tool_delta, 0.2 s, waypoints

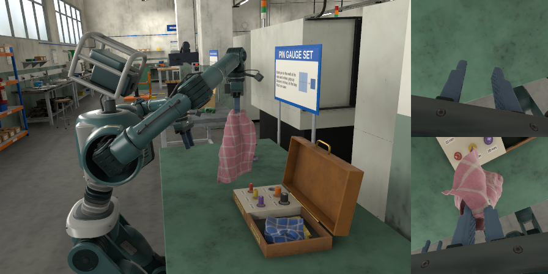R 109 232 1194, 0 100 1, -7 1 -100, 13. L -93 421 1443, 24 97 -9, -36 1 -93, 36. Base. Camera 634, -1 26 97, 100 5 0

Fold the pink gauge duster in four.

R500500500500500500494 L500500500 B500502500
